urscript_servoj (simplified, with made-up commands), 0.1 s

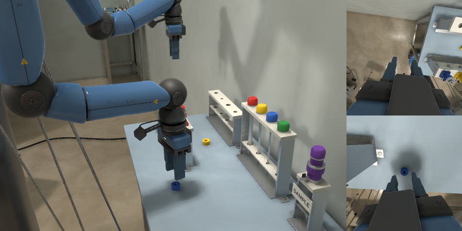R joints -14 -10 94 0 -84 -1, 359 -146 61, 0 0 -100, 25 -97 0, 40. L joints 25 19 88 0 -108 -29, 506 411 226, -1 0 -100, -7 -100 0, 40. Torso joints 834. Base. Camera 192 -887 584, 20 88 -43, 97 -24 -4
right: servoj([-0.2424, -0.1683, 1.6326, 0.0036, -1.4638, -0.0126])
right: rq_move(147)
left: servoj([0.4280, 0.3380, 1.5395, -0.0042, -1.8814, -0.4993])
left: rq_move(146)
set_torso([0.834])
set_base([0.000, 0.000, 0.0000])

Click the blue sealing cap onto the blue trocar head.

right: servoj([-0.2431, -0.1633, 1.5982, 0.0021, -1.4326, -0.0049])
left: servoj([0.4280, 0.3372, 1.5408, -0.0043, -1.8818, -0.4993])
set_base([0.000, 0.000, 0.0002])
